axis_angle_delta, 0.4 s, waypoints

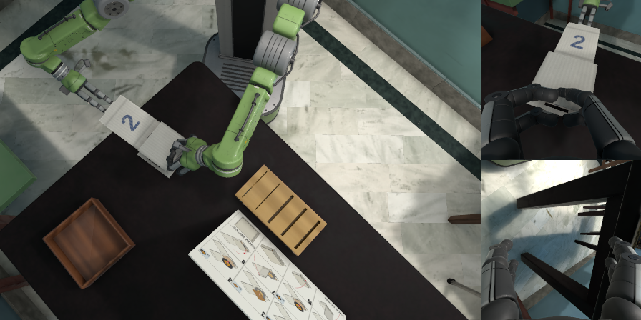R 463 -448 765, 31 67 -68, 29 61 74, 126, tips 19 -81 143, 18 81 142, -18 81 142, -18 -81 143. L 614 -122 901, -11 -72 -68, -99 14 0, 0, tips 0 0 147, 18 -11 108, -18 -11 108, -18 11 108. Base. Camera 810 119 1951, -19 -3 -98, -18 98 1

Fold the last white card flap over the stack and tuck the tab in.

right position: 0.0 0.2 0.1; thumb: 0.0 0.0 0.0; index: 0.0 0.0 0.0; middle: 0.0 0.0 0.0; ring: 0.0 0.0 0.0
left position: 0.0 0.1 -0.1; thumb: 0.0 0.0 0.0; index: 0.0 0.0 0.0; middle: 0.0 0.0 0.1; ring: 0.0 0.0 0.0
base: 0.0 0.0 0.0
